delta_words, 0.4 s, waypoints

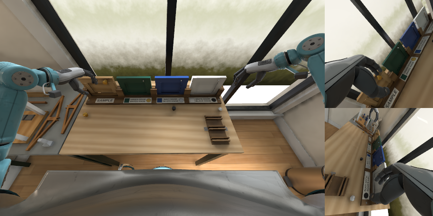R 399 380 398, 0 100 0, -87 0 49, 38, tips 15 21 125, 24 74 126, 6 73 125. L -342 369 368, 7 98 19, -36 21 -91, 49, tips 15 -15 124, 24 -78 126, 7 -78 126. Base. Head 0 56. Camera 631, 0 83 56, 100 0 0

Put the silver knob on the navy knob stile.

R left 8 down 156 away 3t500500500i500500500m500500500 L right 0 close 1t501500500i500500500m500499500 B500499500
